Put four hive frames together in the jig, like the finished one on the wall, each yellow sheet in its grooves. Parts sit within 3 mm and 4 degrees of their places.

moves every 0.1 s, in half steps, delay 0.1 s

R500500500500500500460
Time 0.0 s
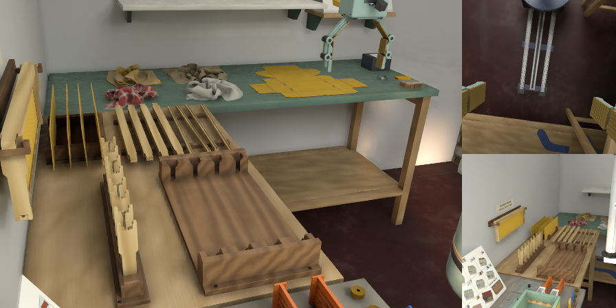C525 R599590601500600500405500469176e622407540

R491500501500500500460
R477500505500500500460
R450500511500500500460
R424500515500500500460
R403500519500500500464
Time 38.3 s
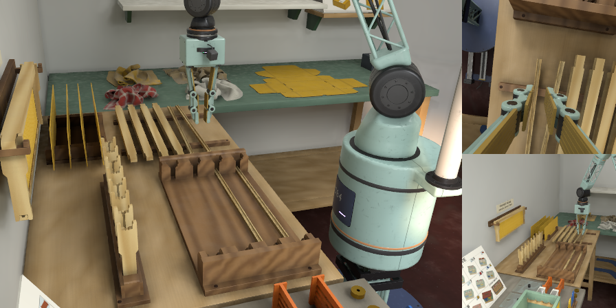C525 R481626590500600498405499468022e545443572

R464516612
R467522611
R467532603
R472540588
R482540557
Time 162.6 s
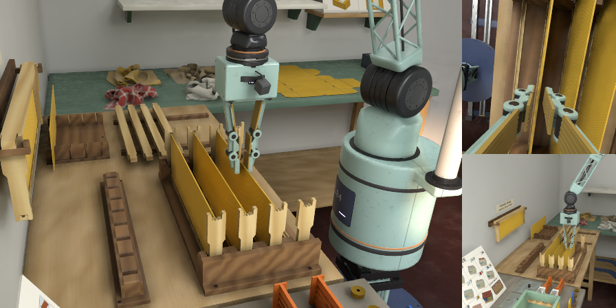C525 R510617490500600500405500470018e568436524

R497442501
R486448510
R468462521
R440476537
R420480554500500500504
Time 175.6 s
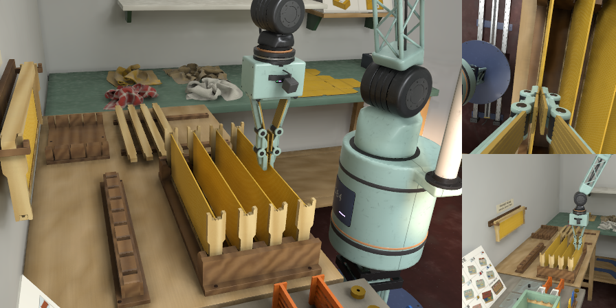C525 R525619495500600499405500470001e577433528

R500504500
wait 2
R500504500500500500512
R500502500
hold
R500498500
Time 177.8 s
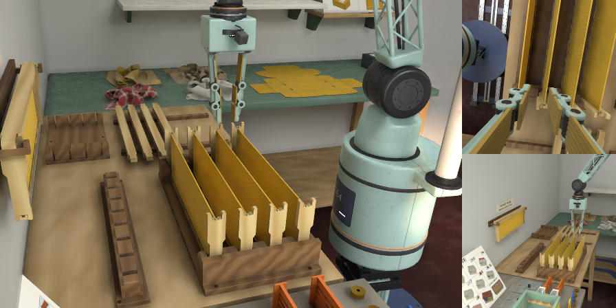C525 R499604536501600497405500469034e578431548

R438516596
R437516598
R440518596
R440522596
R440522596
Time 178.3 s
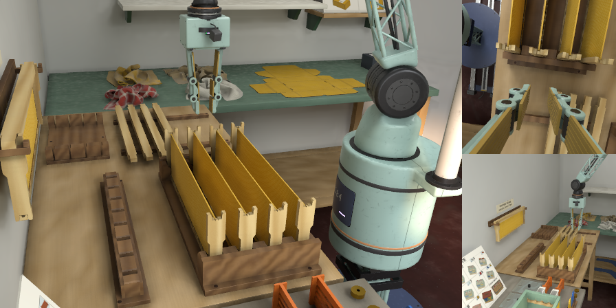C525 R484608561501600497405500469034e563435557

R438524596
R440524594
R438528594
R438530594
R438534594
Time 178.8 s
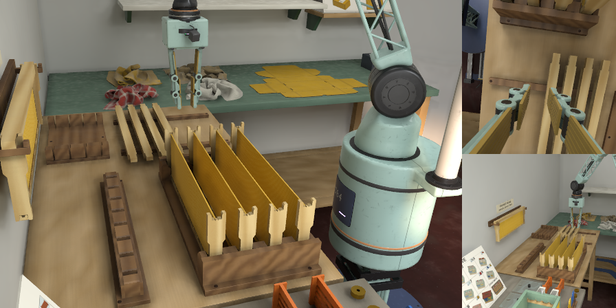C525 R469614585501600497405500469034e548442568

R441536592505500504500
R444544591
R445552585
R452560573
R463564557
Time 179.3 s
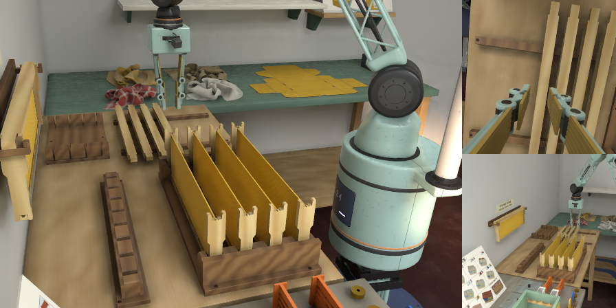C525 R454624609501600498405500469034e532453582

R478556535
R490542518
R499524504
hold
hold
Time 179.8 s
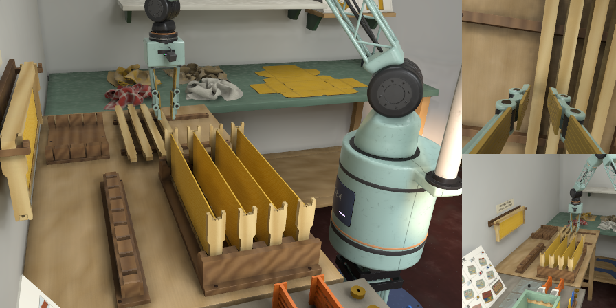C525 R450635615500600499405500469034e522461589

hold
R498508499
R498518499
R498530499
R500536500
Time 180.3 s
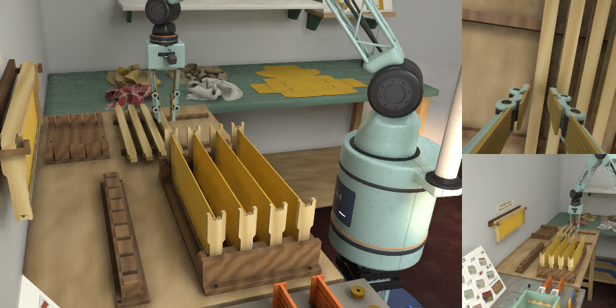C525 R450637615500600500405500469034e521461589

R500534500
R500526500
R500512500
R502506501500500500466
R502504501
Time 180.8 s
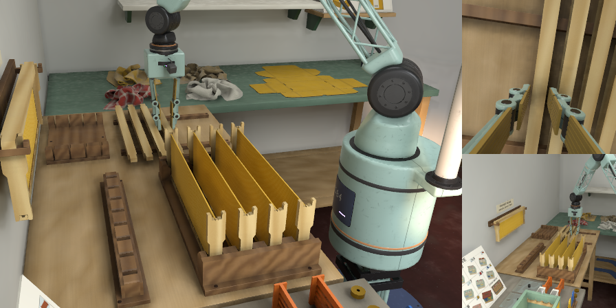C525 R450644615500600500405500469034e517465590

R500504500
hold
hold
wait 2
R500488500
R501468498
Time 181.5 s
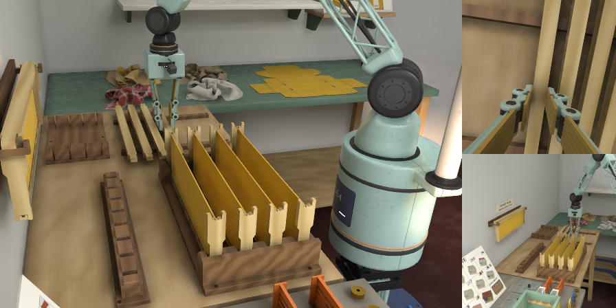C525 R450644615500600500405500469024e517465591

R503436497
R504412493
R511398485
R514394475
R525398462
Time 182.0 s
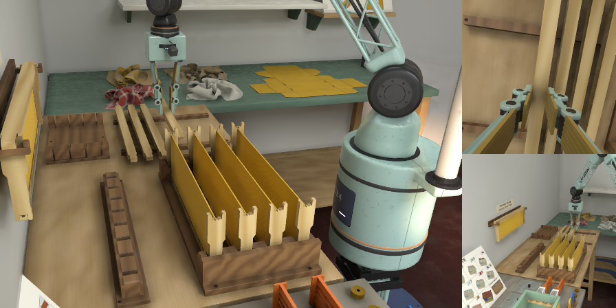C525 R451627613499600500405499469024e528456586

R534406448
R543426430
R552444418
R558466411
R562480406
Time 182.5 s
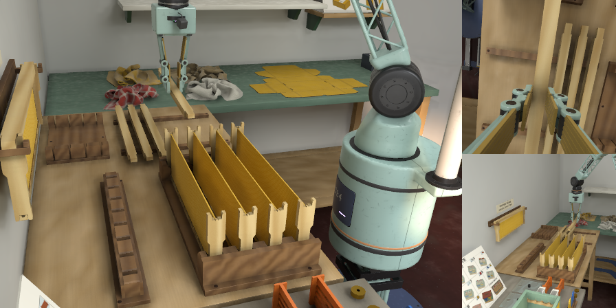C525 R461605598499600501405499470024e547443573

R563490402
R563494401
R563496401
R563496402
R563496402
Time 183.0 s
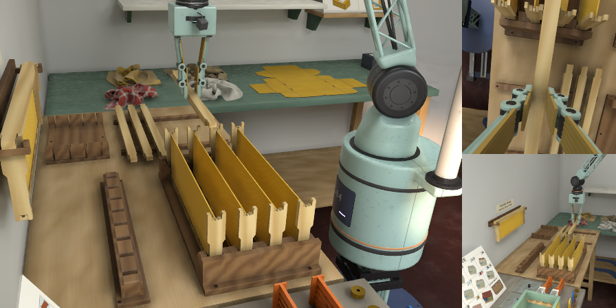C525 R476602573499600502405499470024e562436561

R565496401
R563496401
R563496402
R563496402
R563496402
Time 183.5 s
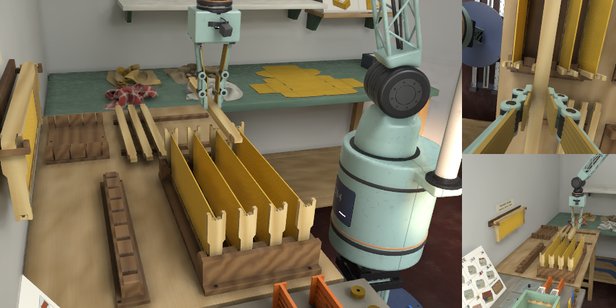C525 R492601548499600502405499470024e575431551

R565496403
R563496402
R565496401
R563496401
R565500403
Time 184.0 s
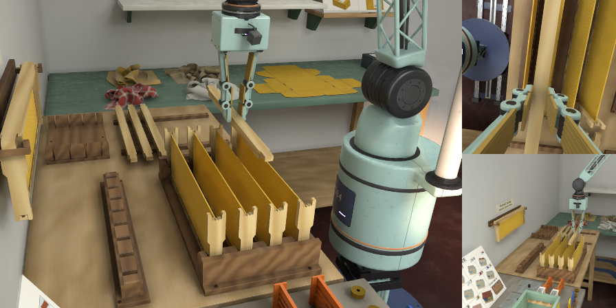C525 R508600522498600502405499470024e587429544

R564504405
R559514408
R551522420
R534528446
R519528473
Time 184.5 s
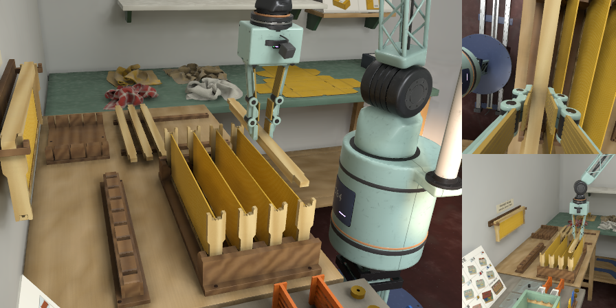C525 R522602498498600502405499469024e591429538

R507518490
R501508496
hold
hold
R500508500
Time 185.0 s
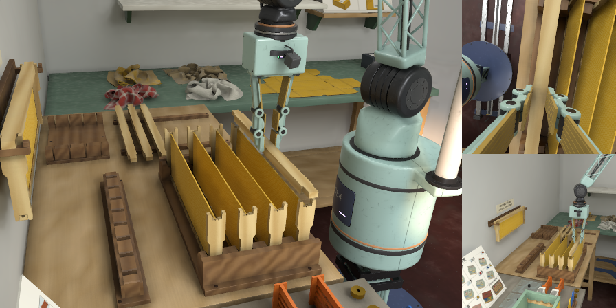C525 R525605495500600499405500469024e588430535

R500518500
R500524500
R500522500
R500520500
R500518500
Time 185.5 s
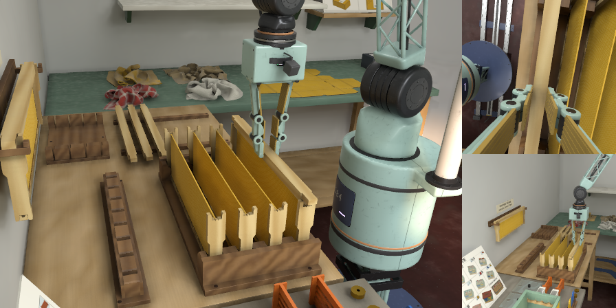C525 R525610495500600500405500469024e584431533

R500512500
R500508500
R500504500
R500504500
hold
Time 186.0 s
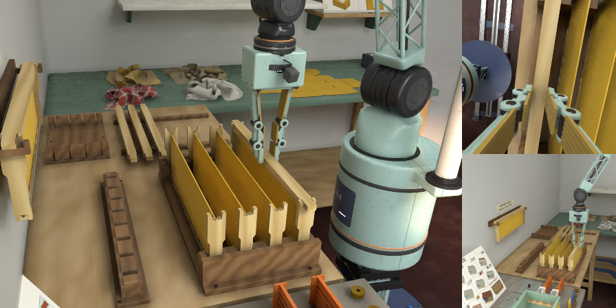C525 R525613495500600500405500470024e582431531

R500504500
hold
hold
R500502500500500500511
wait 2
R500498500
R500486500
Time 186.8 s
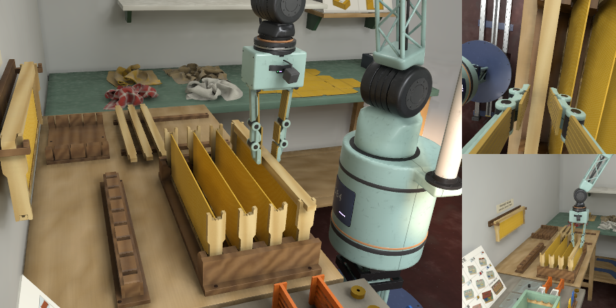C525 R525613495500600500405500469035e581431531

R500472500
R499460504
R493458508
R478466529
R461478550
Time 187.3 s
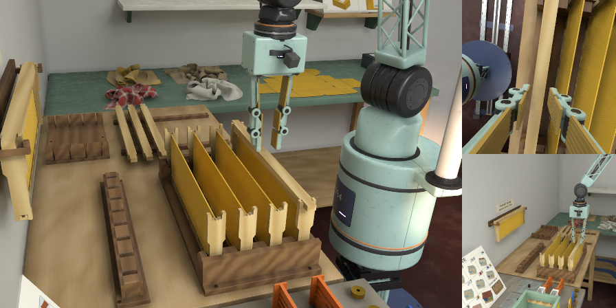C525 R524605496500600499405499469035e588430536

R445490573
R435496586
R431504591
R430506593
R430510593
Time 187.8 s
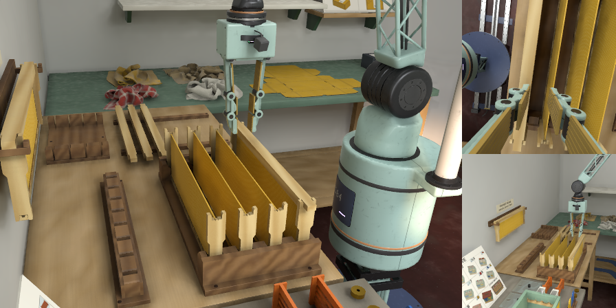C525 R509603516501600497405500469035e584430542

R430512593
R431514591
R431514591
R431514591
R431516591
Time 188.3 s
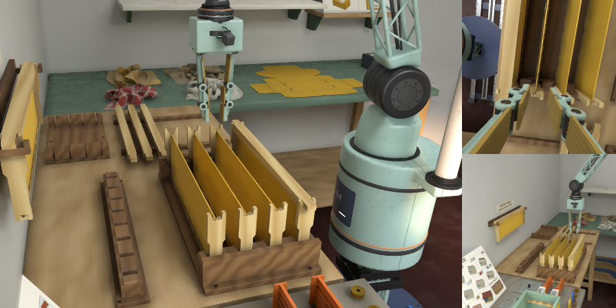C525 R492605540501600497405500469035e570433549

R431518591
R431518591
R433518592
R431520591
R431522591
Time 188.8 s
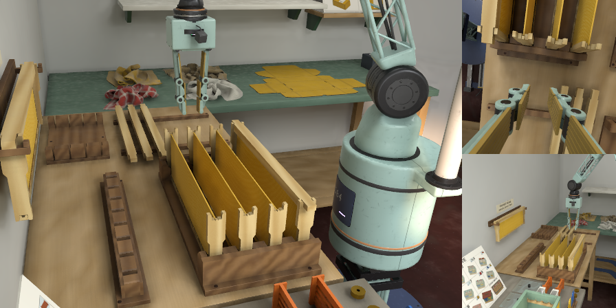C525 R474610564501600497405500469035e555438558

R431522591
R431524591
R431528589
R432532587
R432536587
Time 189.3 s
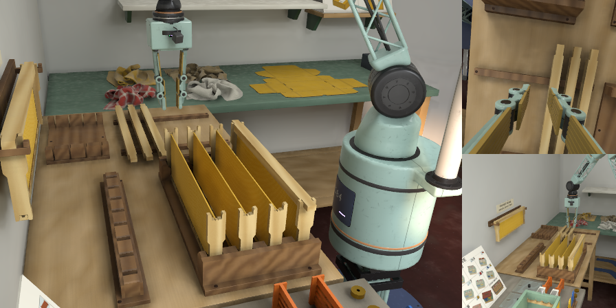C525 R457616588501600498405501469035e539446570

R435542586505500504500
R436550582
R446558571
R456564557
R473556533
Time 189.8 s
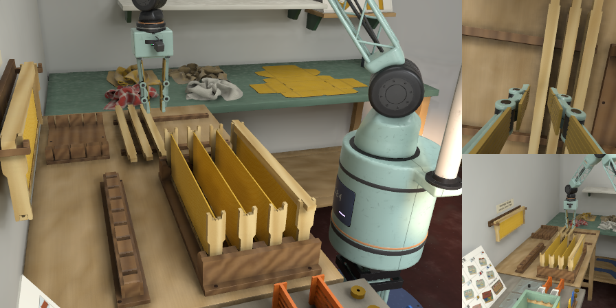C525 R442628608502600498405501469035e522459583

R487542515
R497522501
hold
hold
R500500500
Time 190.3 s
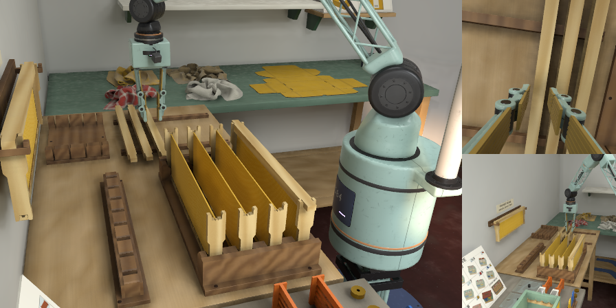C525 R440635611500600500405500469035e516465586

R500502500
R500508500
R500518500
R499530502
R499536502
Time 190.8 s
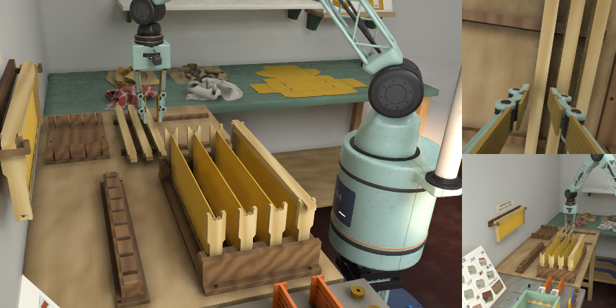C525 R439637611500600500405500469035e516465586

R500534500
R501524498
R500512500
R500508500500500500465
hold
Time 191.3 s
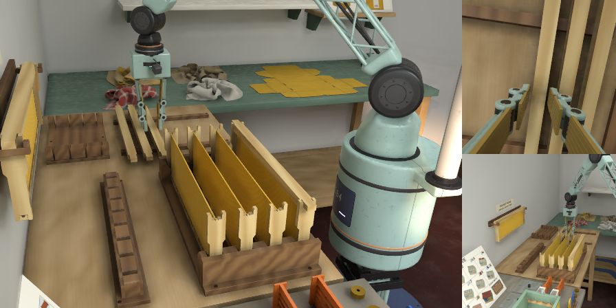C525 R439644612500600500405500469035e512469588

R500504500
hold
hold
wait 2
R500488500
R500470500
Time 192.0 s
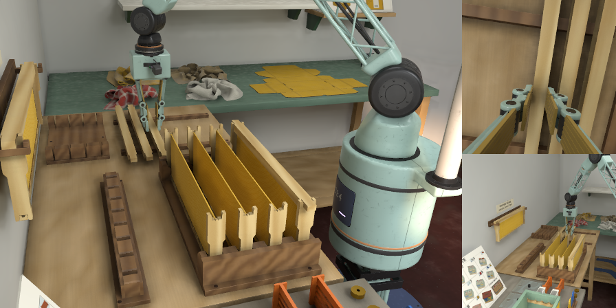C525 R439644612500600500405500469024e511469588

R503438497
R504414493
R509396484
R514394475
R525398460
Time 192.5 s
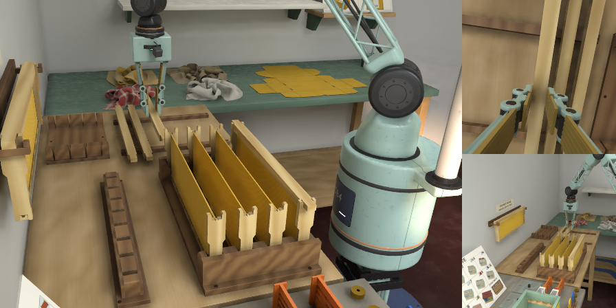C525 R440627610499600500405499469024e521460584

R532406445
R542424429
R549444419
R555464408
R558480403
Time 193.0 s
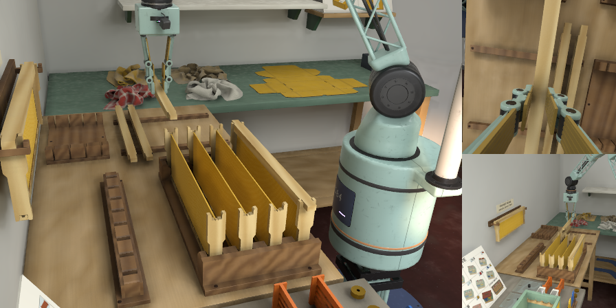C525 R449605595499600501405499470024e539447572

R561490402
R561494402
R559496401
R560496399
R561496400
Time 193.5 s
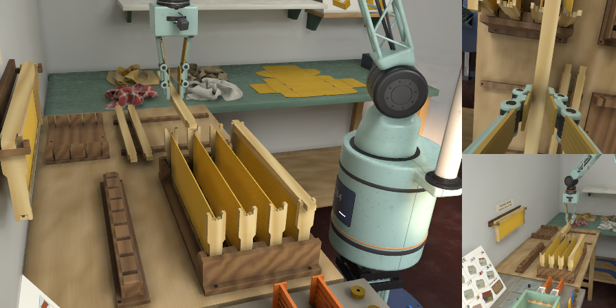C525 R464602570499600502405499470024e553439559

R561496400
R561496402
R559496401
R559496401
R560496399
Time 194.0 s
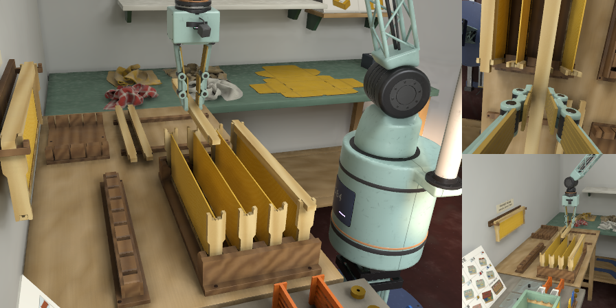C525 R479601544499600502405500470024e565434549

R561494400
R561496400
R560496399
R561498400
R561500402
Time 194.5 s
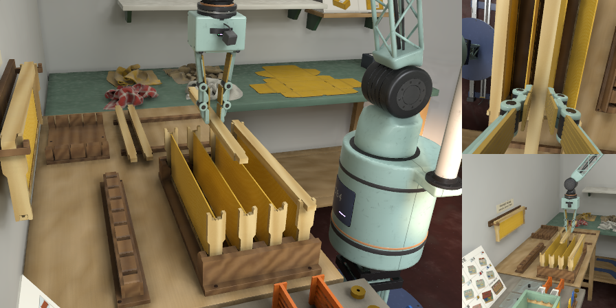C525 R494599518499600502405499470024e575432541

R561504402
R555514408
R549522419
R532528445
R517526472
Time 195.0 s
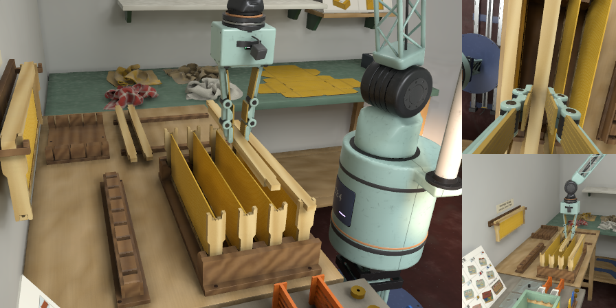C525 R508602494499600502405500470024e580432532

R505518491
hold
R500502500
hold
hold
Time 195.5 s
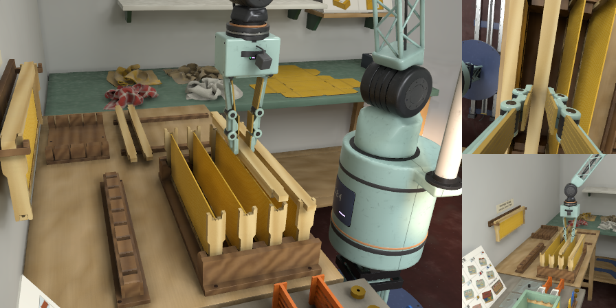C525 R510605490500600500405500469024e577432530

hold
R501508498
R501518498
R500524500
R500522500
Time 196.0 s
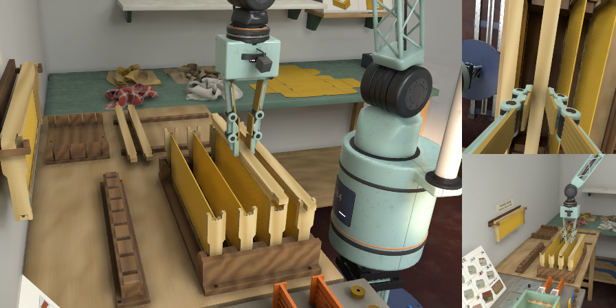C525 R510607490500600500405500469024e576433529

R500520500
R500518500
R500512500
R500506500
R500504500
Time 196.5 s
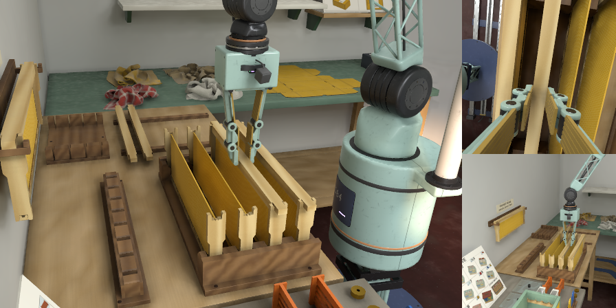C525 R510612490500600500405500469024e572434527

R500504500
R500504500
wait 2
R500504500500500500511
R500502500
hold
R502500501
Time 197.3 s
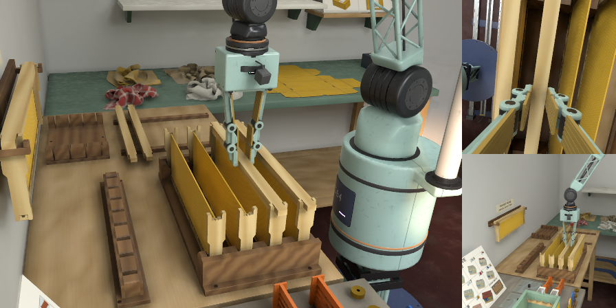C525 R510613490500600500405500470031e572435527

R502486501
R499470502
R497460503
R493458508
R479466527
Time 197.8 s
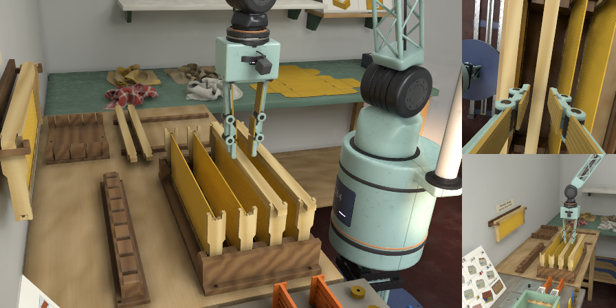C525 R510607490500600500405500469035e576433529

R463476551
R447492573
R439498585
R433502592
R432506594
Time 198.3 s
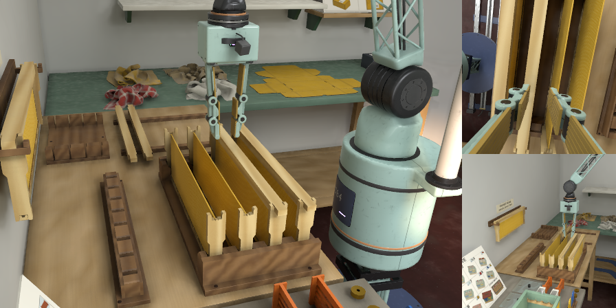C525 R499602507501600498405500469035e575432537

R432510594
R432512594
R434514594
R434514594
R435514592
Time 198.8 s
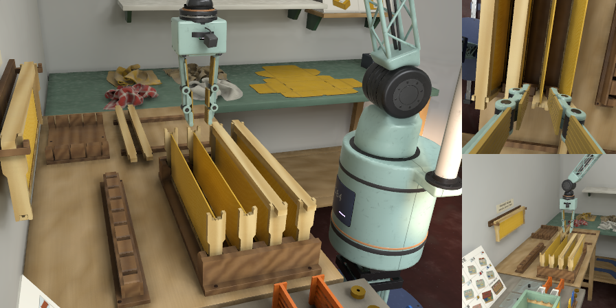C525 R482605531502600497405501469035e563435545

R433516592
R435516592
R432518594
R432518594
R433520592
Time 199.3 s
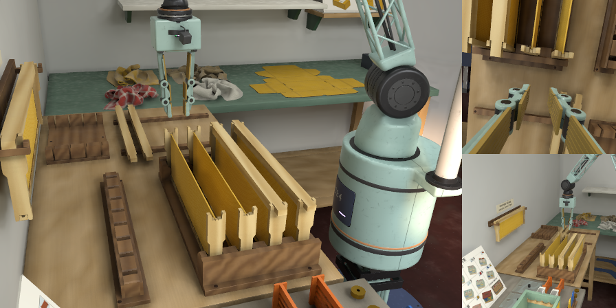C525 R465609555502600498405501469035e549440554

R433522590
R433522590
R433524592
R435528592
R435532591
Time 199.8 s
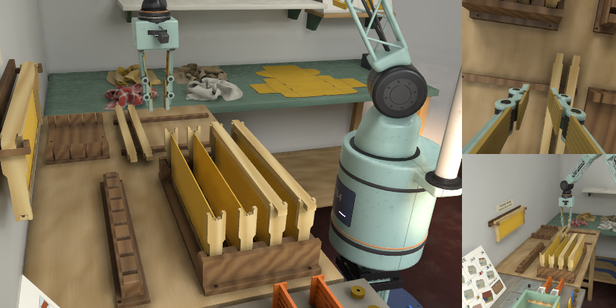C525 R448614579502600498405501469035e535449566

R436536589
R436542587
R438550583
R448558571
R459564556
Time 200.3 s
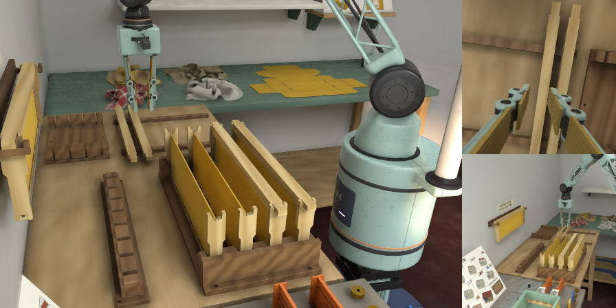C525 R433624602502600498405501470035e519461579

R474556534
R489542515
R497522503
hold
hold
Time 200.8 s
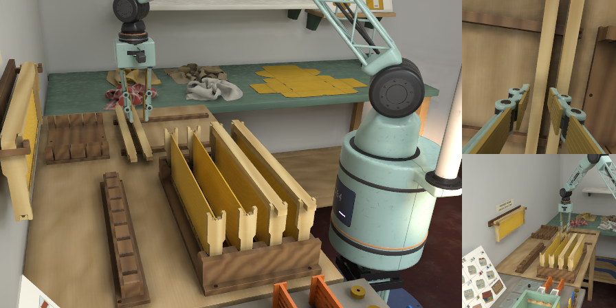C525 R428635608501600499405501470035e510469585

hold
R500508500
R500518500
R500530500
R500538500
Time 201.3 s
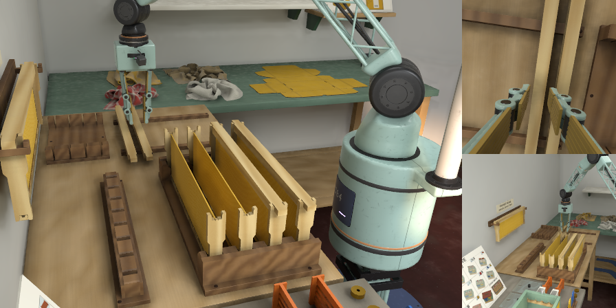C525 R428637608500600500405500470035e510470584

R500534500
R500524500
R500512500
R500506500499500502465
R500504500
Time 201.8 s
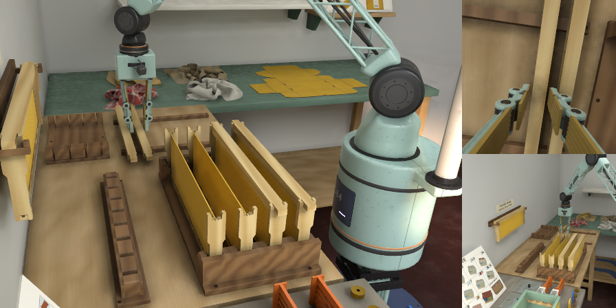C525 R428644608500600500405500470035e506473586

R502504501500500500500
hold
hold
hold
hold
R500490500
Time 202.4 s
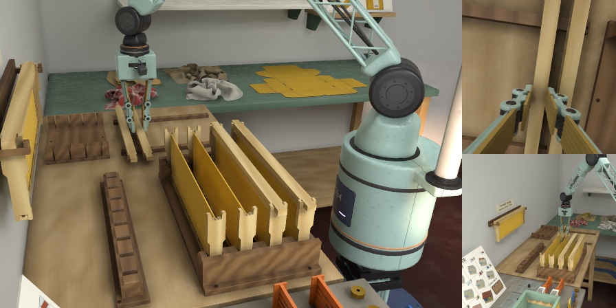C525 R428644608500600500405500470024e506473586

R501472498
R502440492
R505418483
R510404468
R514408450
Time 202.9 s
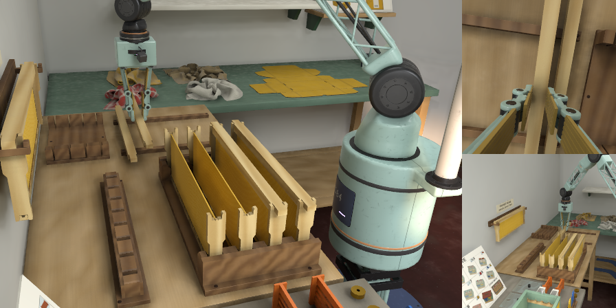C525 R429631606499600500405499470024e512467583

R520418431
R522430417
R525446407
R528460400
R532472395
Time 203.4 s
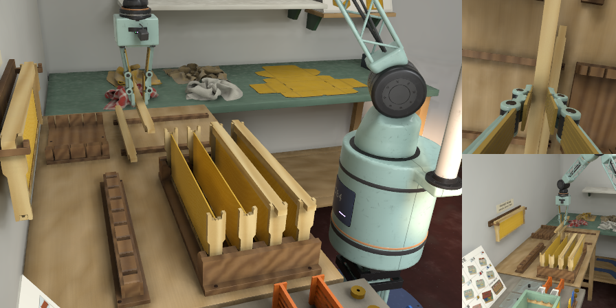C525 R435612586499600501405500470024e525455571

R532478393
R534482393
R536484394
R540484395
R546486397
